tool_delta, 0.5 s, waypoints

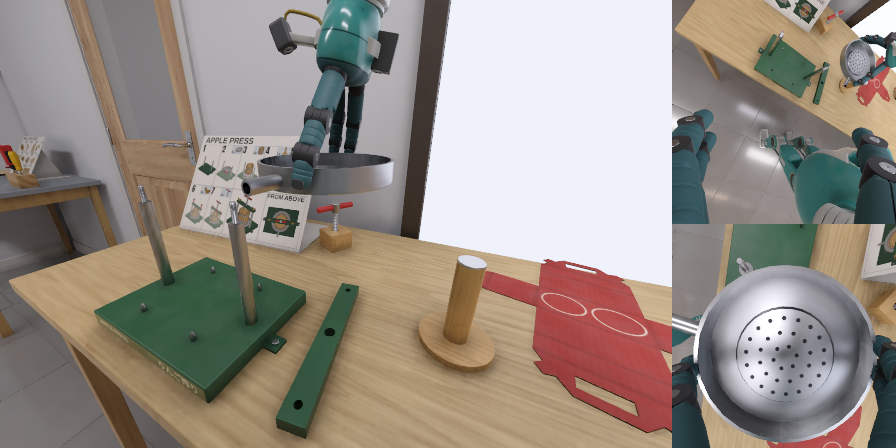R -11 37 290, -20 98 6, 22 -2 98, 126, tips 0 -84 140, 12 84 140, -12 84 140. L -401 -207 80, 33 88 35, 94 -33 -4, 126, tips 0 75 145, 12 -74 147, -12 -74 147. Base. Head 4 21. Camera 278, 0 36 93, 100 0 0

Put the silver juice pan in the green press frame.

R500500499500500499500t500521508i500484506m500484507 L500500501500500500500 B509571532
